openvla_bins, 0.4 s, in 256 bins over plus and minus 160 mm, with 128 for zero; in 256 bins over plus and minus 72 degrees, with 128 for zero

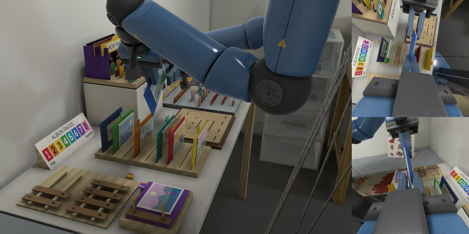R -30 -104 936, -31 52 -79, -95 -15 27, 18. L -57 -97 847, 16 50 85, 95 15 -27, 4. Base. Camera 509, 0 -91 -42

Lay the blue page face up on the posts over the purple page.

128 128 128 128 128 128 2 128 128 128 128 128 128 0 128 128 128
